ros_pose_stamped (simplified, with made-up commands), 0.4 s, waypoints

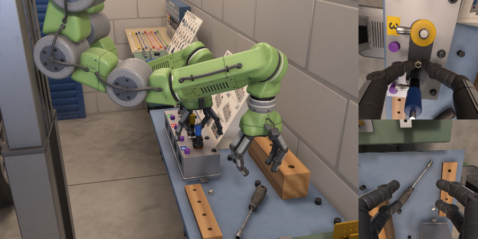R 456 -333 198, 0 1 -100, -100 0 0, 55, tips 18 -36 146, 18 35 146, -18 36 146, -18 -36 146. L 388 18 128, 0 0 -100, 100 9 0, 6, tips 20 10 147, 18 -11 147, -18 -74 147, -18 74 147. Base. Camera 131 -1096 682, 16 90 -41, 98 -18 -2
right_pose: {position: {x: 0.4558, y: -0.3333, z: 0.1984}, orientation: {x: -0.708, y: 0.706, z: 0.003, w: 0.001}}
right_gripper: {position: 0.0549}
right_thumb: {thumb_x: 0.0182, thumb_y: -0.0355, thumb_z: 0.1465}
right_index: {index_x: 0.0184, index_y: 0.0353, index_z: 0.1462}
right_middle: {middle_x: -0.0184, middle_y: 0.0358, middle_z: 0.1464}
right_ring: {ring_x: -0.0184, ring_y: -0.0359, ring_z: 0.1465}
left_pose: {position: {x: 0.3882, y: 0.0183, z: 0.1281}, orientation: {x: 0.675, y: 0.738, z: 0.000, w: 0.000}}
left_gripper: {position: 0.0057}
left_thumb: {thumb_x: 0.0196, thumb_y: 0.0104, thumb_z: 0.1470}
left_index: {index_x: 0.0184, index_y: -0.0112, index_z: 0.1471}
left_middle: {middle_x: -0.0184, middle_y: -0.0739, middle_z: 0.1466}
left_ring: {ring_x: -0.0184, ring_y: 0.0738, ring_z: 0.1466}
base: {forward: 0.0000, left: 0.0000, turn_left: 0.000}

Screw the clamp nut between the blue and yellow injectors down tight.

right_pose: {position: {x: 0.4560, y: -0.3331, z: 0.1985}, orientation: {x: -0.708, y: 0.706, z: 0.002, w: 0.001}}
right_gripper: {position: 0.0551}
right_thumb: {thumb_x: 0.0182, thumb_y: -0.0356, thumb_z: 0.1465}
right_index: {index_x: 0.0184, index_y: 0.0356, index_z: 0.1462}
right_middle: {middle_x: -0.0184, middle_y: 0.0365, middle_z: 0.1463}
right_ring: {ring_x: -0.0184, ring_y: -0.0363, ring_z: 0.1465}
left_pose: {position: {x: 0.3732, y: 0.0239, z: 0.1257}, orientation: {x: 0.918, y: 0.396, z: 0.000, w: -0.001}}
left_gripper: {position: 0.0000}
left_thumb: {thumb_x: 0.0166, thumb_y: 0.0011, thumb_z: 0.1429}
left_index: {index_x: 0.0184, index_y: 0.0018, index_z: 0.1432}
left_middle: {middle_x: -0.0184, middle_y: -0.0732, middle_z: 0.1466}
left_ring: {ring_x: -0.0184, ring_y: 0.0731, ring_z: 0.1466}
